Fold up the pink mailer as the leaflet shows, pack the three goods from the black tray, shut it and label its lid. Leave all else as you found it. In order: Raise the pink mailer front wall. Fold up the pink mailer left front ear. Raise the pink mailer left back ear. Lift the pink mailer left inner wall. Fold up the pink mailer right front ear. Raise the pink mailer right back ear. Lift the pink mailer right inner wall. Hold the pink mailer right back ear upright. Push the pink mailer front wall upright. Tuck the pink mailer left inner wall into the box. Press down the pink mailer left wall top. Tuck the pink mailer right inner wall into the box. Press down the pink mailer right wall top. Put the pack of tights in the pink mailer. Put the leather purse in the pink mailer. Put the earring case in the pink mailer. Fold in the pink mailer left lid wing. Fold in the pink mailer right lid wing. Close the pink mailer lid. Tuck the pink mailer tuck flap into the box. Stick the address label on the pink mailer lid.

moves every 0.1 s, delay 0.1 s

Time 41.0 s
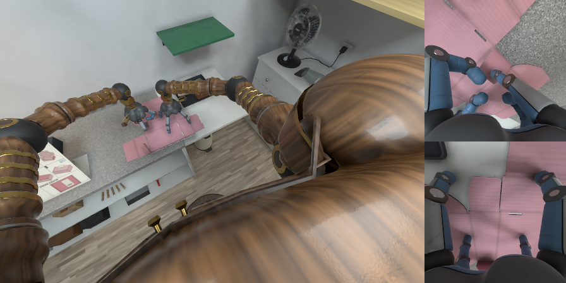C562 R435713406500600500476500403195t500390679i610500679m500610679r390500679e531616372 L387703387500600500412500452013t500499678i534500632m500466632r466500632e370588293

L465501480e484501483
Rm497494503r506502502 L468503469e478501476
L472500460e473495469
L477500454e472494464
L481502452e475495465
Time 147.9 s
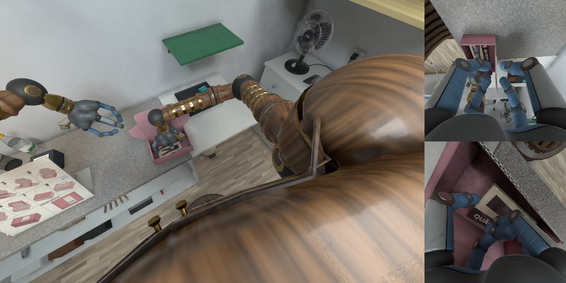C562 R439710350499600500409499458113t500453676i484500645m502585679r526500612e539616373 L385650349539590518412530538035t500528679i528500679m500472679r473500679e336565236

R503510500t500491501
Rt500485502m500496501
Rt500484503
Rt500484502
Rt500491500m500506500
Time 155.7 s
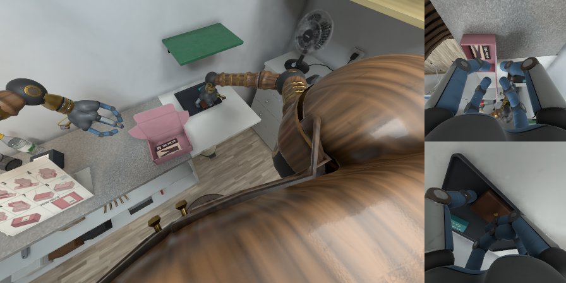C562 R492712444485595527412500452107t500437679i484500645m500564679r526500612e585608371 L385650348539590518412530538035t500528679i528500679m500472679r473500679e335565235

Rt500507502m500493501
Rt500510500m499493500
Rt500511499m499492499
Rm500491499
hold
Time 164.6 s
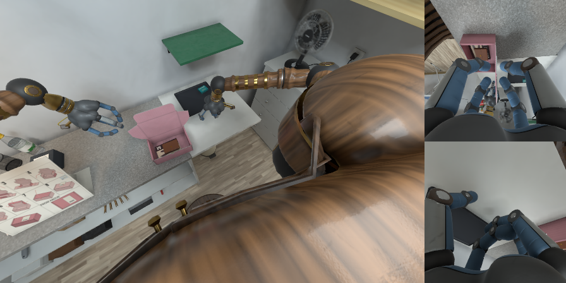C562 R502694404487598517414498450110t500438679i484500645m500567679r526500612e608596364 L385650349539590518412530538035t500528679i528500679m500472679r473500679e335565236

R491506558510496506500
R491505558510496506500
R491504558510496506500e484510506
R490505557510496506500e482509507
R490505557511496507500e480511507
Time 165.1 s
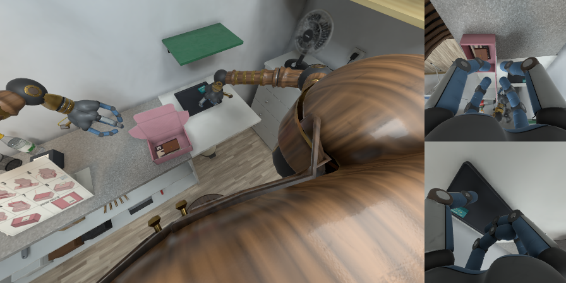C562 R497698440474591533419498441110t500438679i484500645m500567679r526500612e601600366 L385650349539590518412530538035t500528679i528500679m500472679r473500679e335565235

R489505557511496507500e476511509
R487504557509497506500e469512511
R483504556508497505500e461512513
R477502554506498503500
R474499549
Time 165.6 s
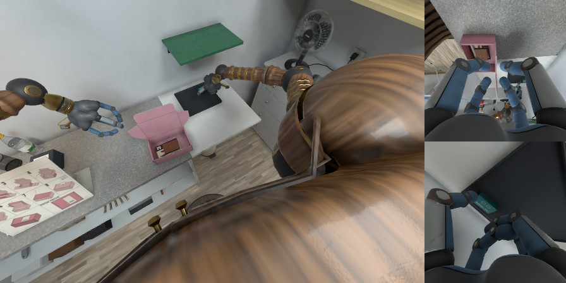C562 R490701473464583543424500435110t500438679i484500645m500567679r526500612e584605372 L385650348539591518412530538035t500528679i528500679m500472679r473500679e335565235

R480498528
R491499507
hold
hold
R499498498501500501500
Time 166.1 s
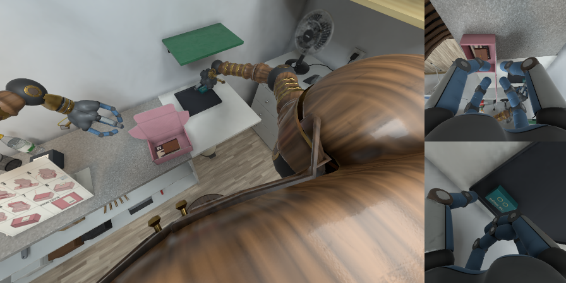C562 R486701480464582544423500436110t500438679i484500645m500567679r526500612e576605375 L385650348539590518412530538035t500528679i528500679m500472679r473500679e336565235

hold
Rt500510500m500491500
hold
Rm500491500
Rm500492500
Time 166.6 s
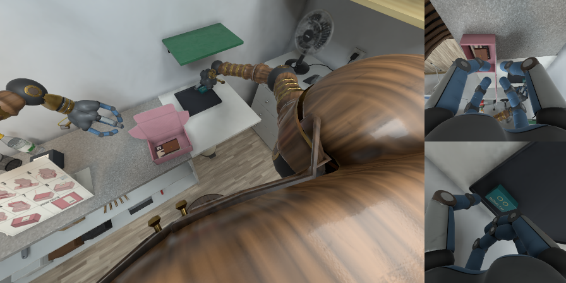C562 R485701480463582544423500436094t500447679i484500645m500560679r526500612e576606374 L385650348539590518412530538035t500528679i528500679m500472679r473500679e336565235

Rm500493500
hold
hold
hold
hold
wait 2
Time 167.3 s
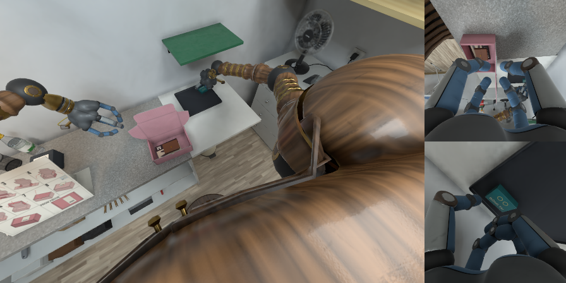C562 R485701480463582544423500436085t500448679i484500645m500552679r526500612e576606374 L385650348539590518412530538035t500528679i528500679m500472679r473500679e335565235

hold
R500498498
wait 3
R499510498
R497521498500500499500
R497525499e478513500
R498522499
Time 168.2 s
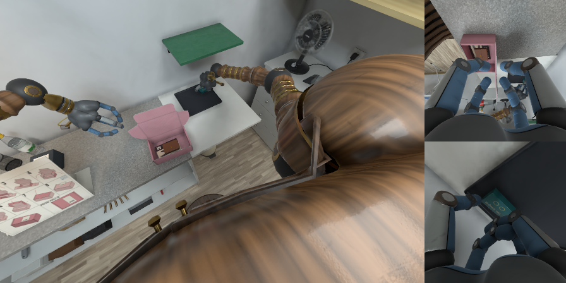C562 R484707480463582544424500436085t500448679i484500645m500552679r526500612e573609374 L385650348539590518412530538035t500528679i528500679m500472679r473500679e335565235

R499512498501501500500
R500502498
hold
hold
Rt500509501m500494501
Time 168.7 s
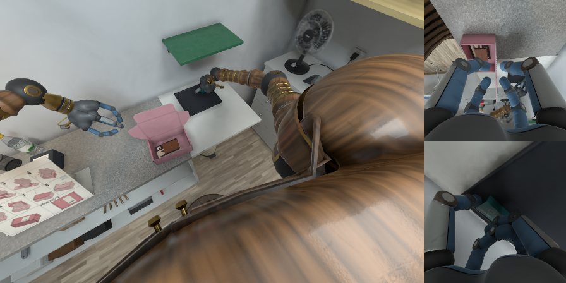C562 R484712480464582545423501436085t500448679i484500645m500552679r526500612e570611374 L385650348539590518412530538035t500528679i528500679m500472679r473500679e335565235

Rt500505503m500495501
Rt500505503
Rt500505503m500495501
Rt500505502
Rt500505502m500495500
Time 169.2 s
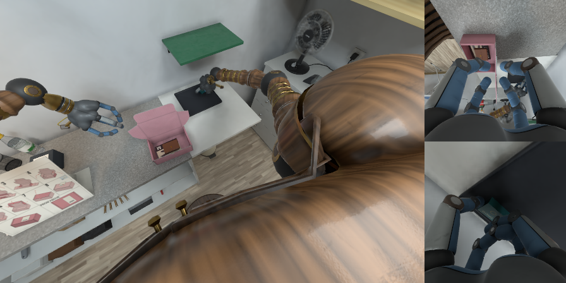C562 R484712480464582545423501436071t500456683i484500645m500546681r526500612e570611374 L385650348539590518412530538035t500528679i528500679m500472679r473500679e336565235

Rt500505502m500493499
Rt500506501m500492499
Rt500508500
hold
hold
Rm499492498
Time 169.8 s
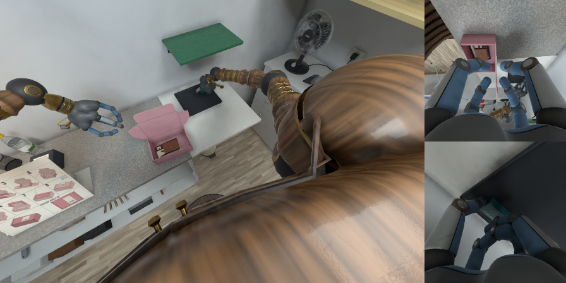C562 R484711481464582545423502436065t500459686i484500645m500544682r526500612e570611374 L385650349539590518412530538035t500528679i528500679m500472679r473500679e335565236

R499500498t500505499
R499492498
R499482498
R500473498t500506499m500492498
R503472494t500507499
R513482476499500500500e525488498
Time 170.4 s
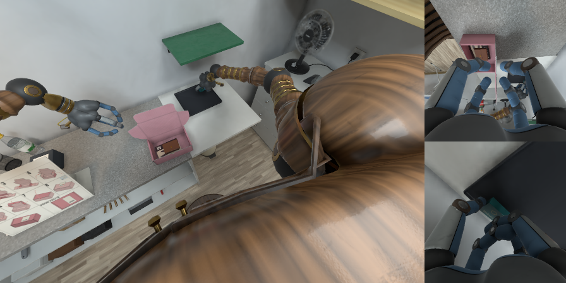C562 R484703480464582545423501436065t500459687i484500645m499544682r526500612e575606374 L385650348539590518412530538035t500528679i528500679m500472679r473500679e336565235

R523492456498500499500e542492490
R523495444497501498500t500507499e544494486
R518494441494502497500
R513493441492503496500
R509493440490504495500
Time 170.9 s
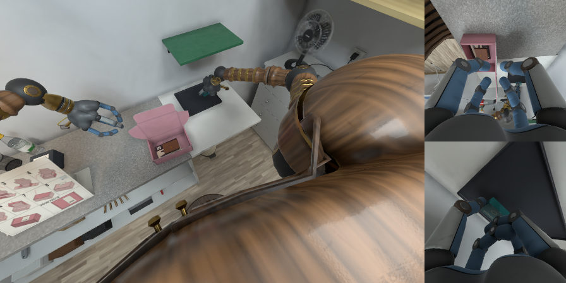C562 R493699458467585542421501438065t500460688i484500645m499544682r526500612e594602369 L385650348539590518412530538035t500528679i528500679m500472679r473500679e335565235

R508493440490504494500e513489497
R508492440490504494500e510487499
R508491440490504494500e508489499
R509491440489504494500e505490500
R509491440489504494500e503490501
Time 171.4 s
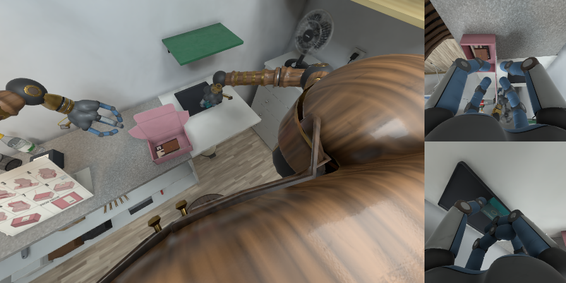C562 R498695425479593530417499445065t500460688i484500645m499544682r526500612e605597365 L385650349539590518412530538035t500528679i528500679m500472679r473500679e335565235

R507492440489504494500
R503491441489505494500
R497488441489505493500
R486486443489504493500
R475485448490504494500e466500519
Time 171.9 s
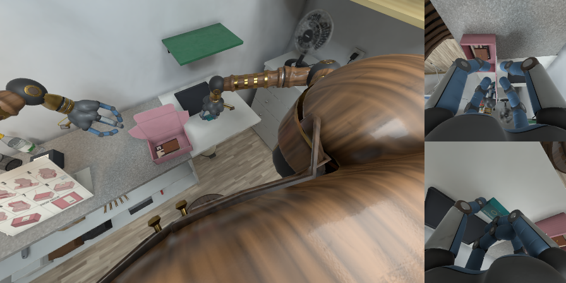C562 R501690393491599514412499453065t500460688i484500645m499544682r526500612e607594365 L385650349539590518412530538035t500528679i528500679m500472679r473500679e335565236

R464486453491504495500e456500523
R457489458493503496500
R451493465496501497500
R447496470497500498500
R445498473e439511513
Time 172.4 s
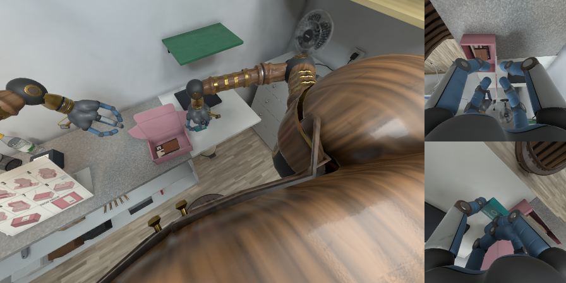C562 R482683369500600501409500458065t500460688i484500645m499544682r526500612e585596375 L385650349539590518412530538035t500528679i528500679m500472679r473500679e336565236

R445499475e440508510
R445500475e440508506
R446500475e440508502
R446499476e441508498
R450499478e445506495
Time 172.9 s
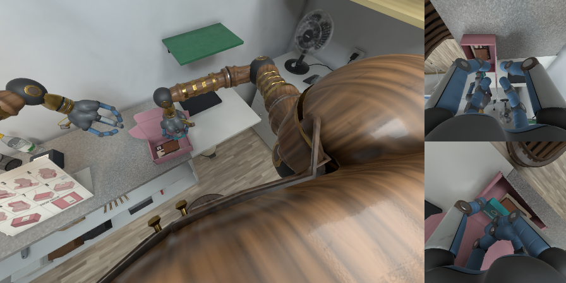C562 R451683355501600499409501459065t500460688i484500645m499544682r526500612e551600380 L385650349539590518412530538035t500528679i528500679m500472679r473500679e336565235

R470499486
R491499495
hold
hold
hold
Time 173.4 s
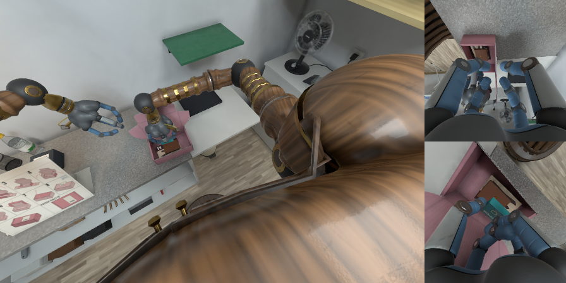C562 R437683349501600500409501458065t500460688i484500645m499544682r526500612e536602379 L385650349539590518412530538035t500528679i528500679m500472679r473500679e336565236

hold
R501500500
hold
R502500500
hold
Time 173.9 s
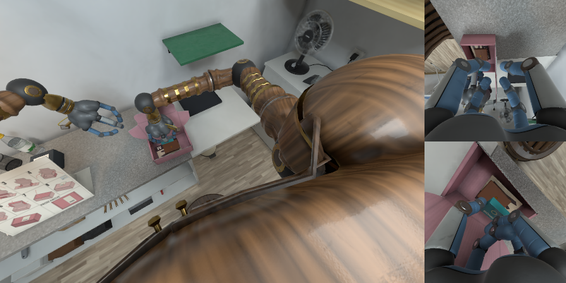C562 R437684349501600500409500458065t500460688i484500645m499544682r526500612e536602379 L385651349539590518412530538035t500528679i528500679m500472679r473500679e336565236

R502499500
hold
R501506500
R502519500
R503529499
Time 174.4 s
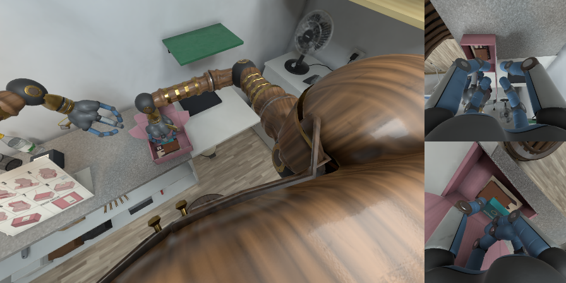C562 R437685350500600500409500458065t500460688i484500645m499544682r526500612e536603378 L385650349539590518412530538035t500528679i528500679m500472679r473500679e336565236

R502531499e499515495
R502527499e498511496
R502521499
R501515500
R502510499
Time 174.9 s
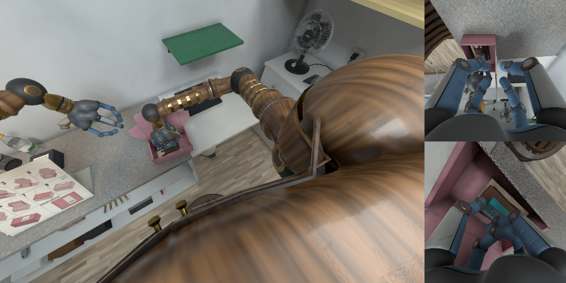C562 R437700349501600499409500458065t500460688i484500645m499544682r526500612e536610376 L385650349539590518412530538035t500528679i528500679m500472679r473500679e336565235

R502506500
hold
hold
hold
Rt500494499m500507500
Rm500506500
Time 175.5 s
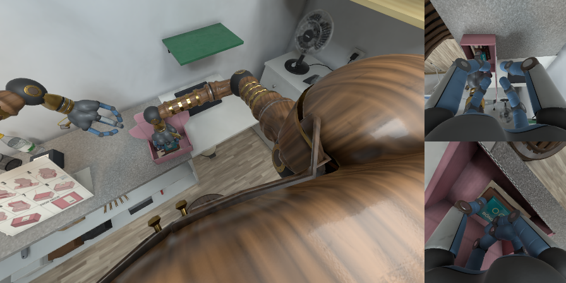C562 R437703349501600500409500458065t500460688i484500645m499544682r526500612e536611375 L385650349539590518412530538035t500528679i528500679m500472679r473500679e336565236

Rt500494499m500506500
Rt500494498m500504499
Rt500493499m500503499
Rt500493498
Rt500493498m501501499
